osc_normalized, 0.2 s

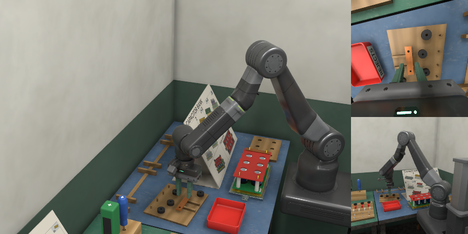R 499 271 841, 0 0 -100, 99 -11 0, 29. Base. Camera 108 1512 1766, 29 -85 -43, -94 -33 2

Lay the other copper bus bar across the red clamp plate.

[0.000, 0.002, -0.007, 0.000, 0.000, 0.000, 0.48, 0.000, 0.000, 0.000]
